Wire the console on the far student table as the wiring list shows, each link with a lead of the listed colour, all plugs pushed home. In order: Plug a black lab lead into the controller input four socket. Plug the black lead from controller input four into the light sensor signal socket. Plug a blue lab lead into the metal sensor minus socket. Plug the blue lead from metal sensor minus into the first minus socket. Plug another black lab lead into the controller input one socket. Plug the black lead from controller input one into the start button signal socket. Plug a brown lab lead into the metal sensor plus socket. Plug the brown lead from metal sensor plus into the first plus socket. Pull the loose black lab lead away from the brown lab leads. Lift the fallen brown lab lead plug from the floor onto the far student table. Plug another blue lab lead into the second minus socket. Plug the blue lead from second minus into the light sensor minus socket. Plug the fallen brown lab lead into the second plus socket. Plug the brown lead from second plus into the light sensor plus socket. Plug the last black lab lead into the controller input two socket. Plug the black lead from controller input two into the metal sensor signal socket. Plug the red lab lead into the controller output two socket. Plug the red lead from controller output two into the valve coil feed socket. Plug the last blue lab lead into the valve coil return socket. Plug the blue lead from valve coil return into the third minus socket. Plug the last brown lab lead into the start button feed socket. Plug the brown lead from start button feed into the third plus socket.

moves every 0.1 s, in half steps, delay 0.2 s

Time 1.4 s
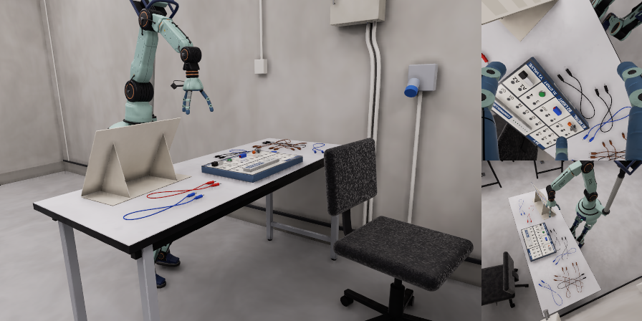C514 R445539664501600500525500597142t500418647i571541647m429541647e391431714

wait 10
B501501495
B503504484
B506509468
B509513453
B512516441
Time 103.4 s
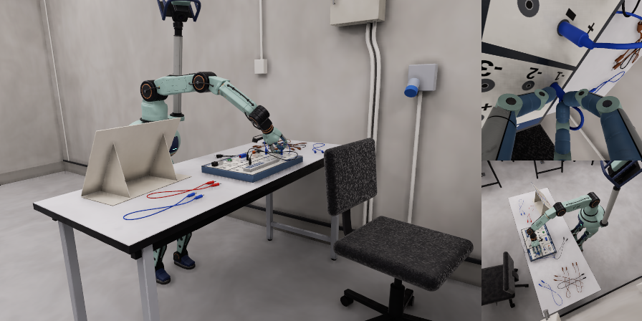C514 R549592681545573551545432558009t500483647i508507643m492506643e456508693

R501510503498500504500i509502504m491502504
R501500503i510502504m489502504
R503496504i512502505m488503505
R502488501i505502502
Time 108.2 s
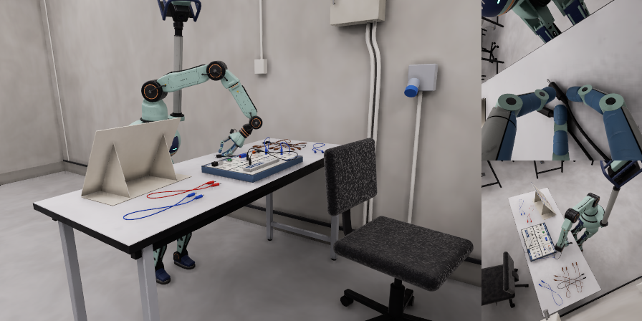C514 R473606726426567496567574504017t500483647i515507646m485507647e469494731

hold
Ri492499495m509499494
Ri492501496m509500495
hold
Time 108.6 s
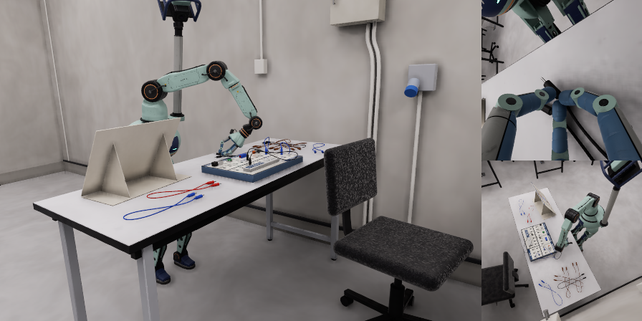C514 R473606726426567496567574504005t500483647i507501642m493500643e469494731

hold
Ri492500496
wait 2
R500496500
R500490500
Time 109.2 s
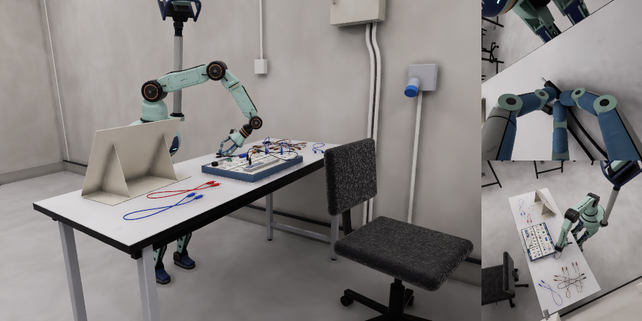C514 R473606726426567496567574504005t500483647i507502643m493501643e469494731

R500484500
R500472500
R505444494511502497500
R510414485523502490500
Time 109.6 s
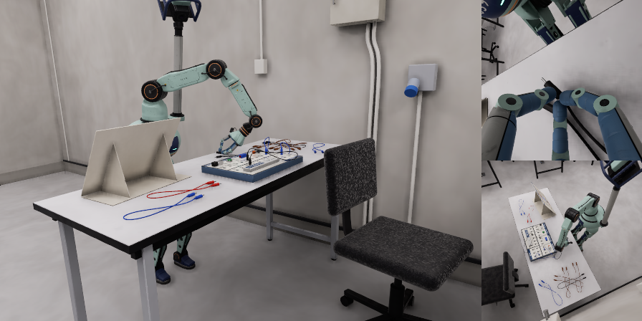C514 R473603726426567496567574504005t500483647i507502643m493501643e469492731

R514396478537502481500
R517392473545502474500
R527398458545504465500
R539412444542504459500
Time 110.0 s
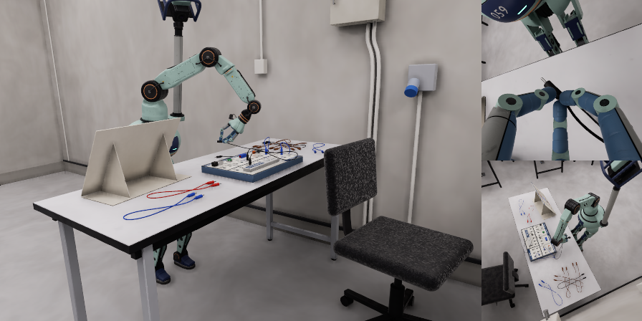C514 R476585723434574511575564517005t500483647i507502643m493501643e462477726

R552440428538502457500
R563464415533500454500
R566484408530498452500
R567496407524496449500
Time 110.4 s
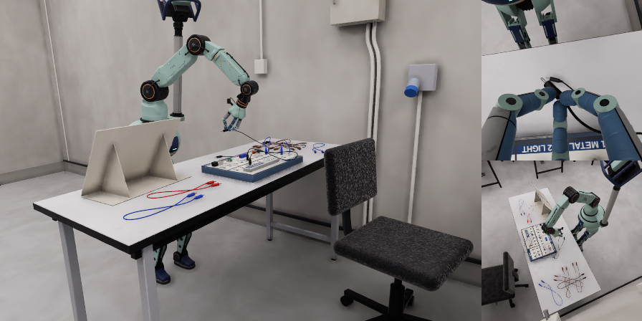C514 R485568710459584536590530531005t500483647i507502643m493501643e449462715

R569502407519492447500
R568504409515488445500
R568504409509486444500
R568504409505486444500
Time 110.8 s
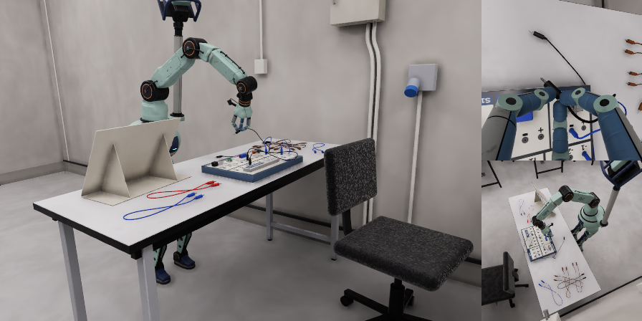C514 R499567693486587548593494537005t500483647i507502643m493501643e445467702

R567504411499484441500
R566508413495482441500
R564522416491482443500
R561540423491484448500
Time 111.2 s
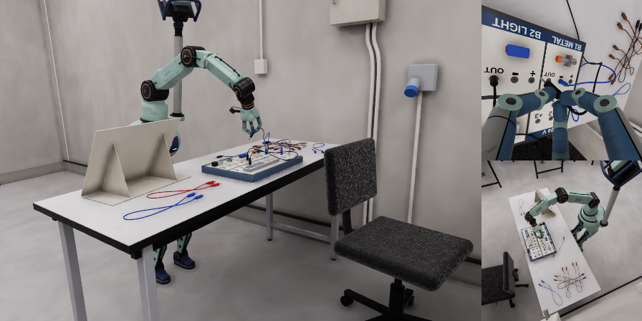C514 R516567670520583552573452548005t500483647i507502643m493501643e444478691

R541562447493488462500
R521576473497496480500
R508572493499500493500
R504556502
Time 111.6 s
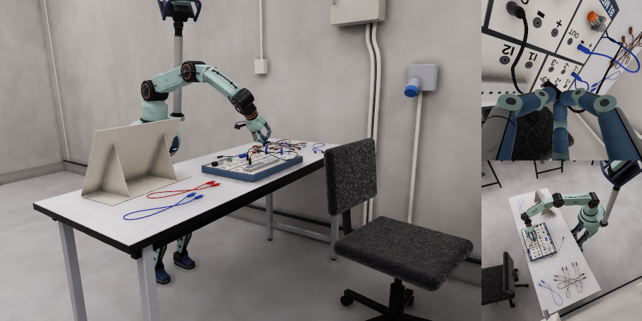C514 R527576656540576551549435558005t500483647i507502643m493501643e444495682

R502530501
R500512500
hold
hold
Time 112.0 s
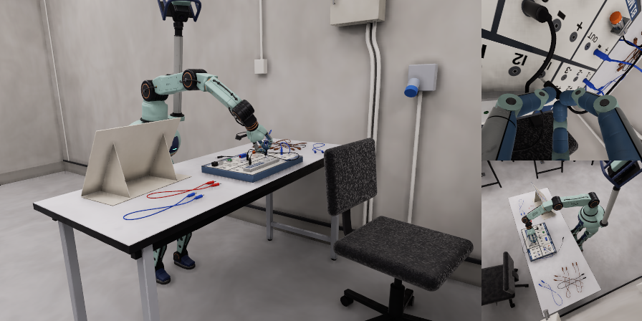C514 R528585655541575551548434558005t500483647i507502643m493501643e445505680

hold
hold
R500502500505500494500
R498504499513500489500
R496506495516500486500
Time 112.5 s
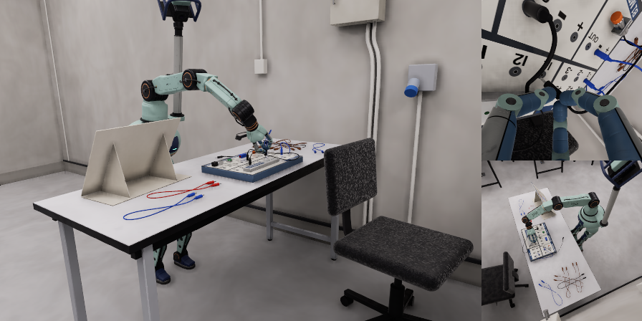C514 R528586655541576551548434558005t500483647i507502643m493501643e445505680

R496506495516500486500
R497506496516500486500
R499506497516500486500
R499508497512500490500
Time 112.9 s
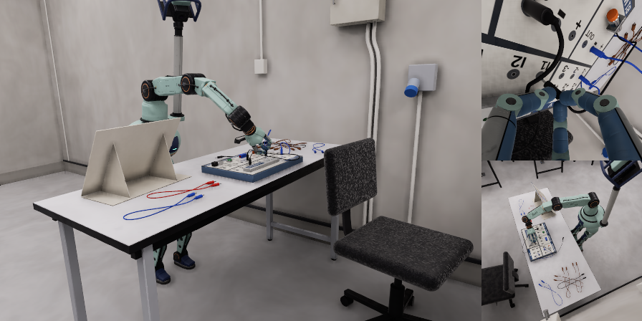C514 R527586655548566558541425551005t500483647i507502643m493501643e443511677

R500506500
R500506500
R500508500
R500508500
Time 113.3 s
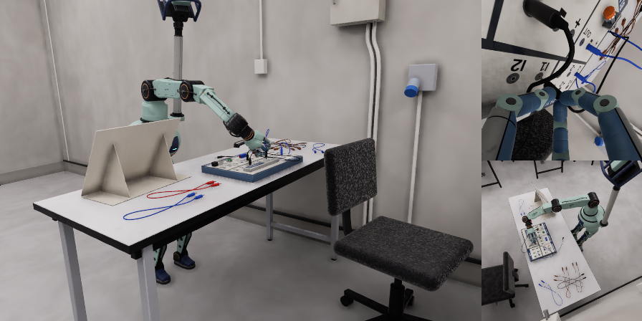C514 R527587655552558563536418545005t500483647i507502643m493501643e442518675

R500506500
hold
hold
hold
